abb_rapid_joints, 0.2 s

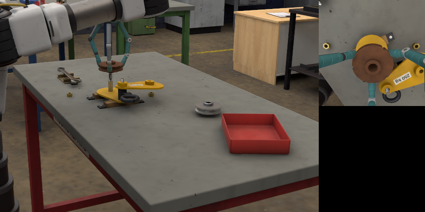R joints 108 -7 -87 80 -80 94 -47, 415 229 111, 0 0 -100, 70 -72 0, 68, tips 0 -39 198, 35 21 199, -36 21 199. Torso joints 261. Base. Camera 35 -1388 516, 31 90 -31, 95 -32 1
MoveAbsJ [108.0,-6.6,-86.9,79.8,-79.5,94.0,-47.2], vmax, fine, tool0;
g_MoveTo 67.8;
Set_thumb [0.0,-38.5,198.1];
Set_index [35.1,20.7,198.9];
Set_middle [-36.0,20.9,199.2];
Set_torso [261.2];
Set_base [0.0,0.0,0.0];

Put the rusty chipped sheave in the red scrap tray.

MoveAbsJ [109.6,-2.7,-85.3,80.9,-78.1,96.3,-49.3], vmax, fine, tool0;
g_MoveTo 52.9;
Set_thumb [0.0,-12.6,192.2];
Set_index [0.6,0.6,188.3];
Set_middle [-1.5,0.4,188.6];
